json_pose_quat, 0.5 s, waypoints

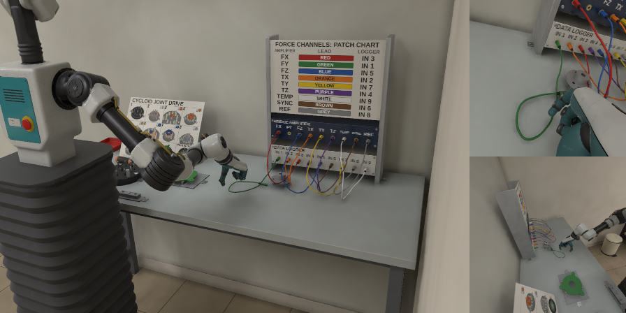R 401 -451 56, 13 22 -97, 84 -54 -1, 45, tips 15 6 121, 15 88 122, 6 43 74, -10 40 66, -21 39 59. Base. Camera -932 -1103 736, 84 40 -36, 41 -91 -5
{"arm": {"position": [0.401, -0.451, 0.056], "rotation": [0.065, -0.870, -0.477, -0.111], "gripper": 0.045, "thumb": [0.015, 0.006, 0.121], "index": [0.015, 0.088, 0.122], "middle": [0.006, 0.043, 0.074], "ring": [-0.010, 0.040, 0.066], "little": [-0.021, 0.039, 0.059]}, "base": [0.000, 0.000, 0.000]}

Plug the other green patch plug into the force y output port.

{"arm": {"position": [0.417, -0.456, 0.090], "rotation": [0.051, -0.850, -0.517, -0.090], "gripper": 0.025, "thumb": [0.016, 0.019, 0.106], "index": [0.016, 0.072, 0.107], "middle": [0.007, 0.043, 0.074], "ring": [-0.010, 0.040, 0.065], "little": [-0.021, 0.039, 0.058]}, "base": [0.000, -0.001, 0.000]}
